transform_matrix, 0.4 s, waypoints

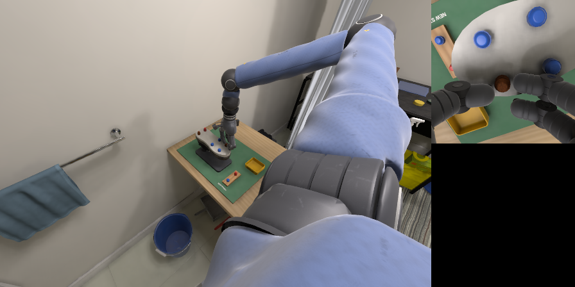R 507 -643 164, 0 0 -100, 84 -55 0, 17, tips 0 -21 159, 15 19 160, -15 19 160. Base. Head -50 44. Camera 107 -73 848, 46 -55 -70, -76 -65 0
matrix: 0.549 0.836 0.003 0.507 0.836 -0.549 0.003 -0.643 0.004 0.001 -1.000 0.164; gripper: 0.017; thumb: 0.000 -0.021 0.159; index: 0.015 0.019 0.160; middle: -0.015 0.019 0.160
base: 0.000 0.000 0.000
head: -0.868 0.767

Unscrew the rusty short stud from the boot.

matrix: 0.537 0.844 -0.004 0.507 0.844 -0.537 0.001 -0.643 -0.001 -0.003 -1.000 0.165; gripper: 0.007; thumb: 0.000 -0.019 0.159; index: 0.015 0.011 0.160; middle: -0.015 0.011 0.160
